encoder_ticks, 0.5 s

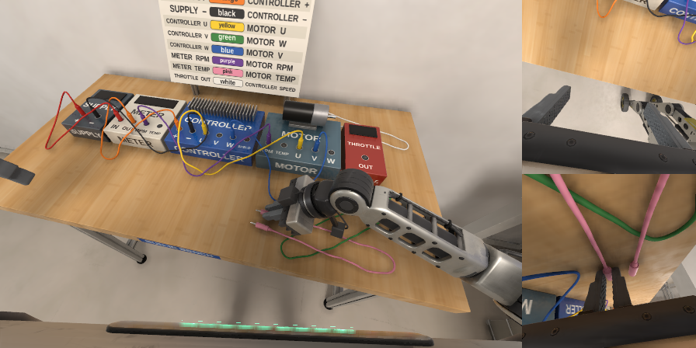R joints 21 36 -55 120 49 -61 165, 334 -11 16, 17 62 -77, -96 27 0, 11. L joints -25 66 51 127 83 -111 11, 294 429 216, 20 -3 -98, -15 -99 0, 110. Torso joints 478. Base. Head 2 54. Camera 113 2 481, 58 2 -81, 3 -100 0
2289,2461,1428,3413,2601,1356,3924,11,1768,2798,2631,3489,2995,786,2168,110,478,0,0,2048,2070,2667

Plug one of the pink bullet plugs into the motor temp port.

2327,2430,1474,3448,2644,1225,3924,0,1768,2798,2630,3488,2994,787,2167,110,478,0,0,2048,2070,2667
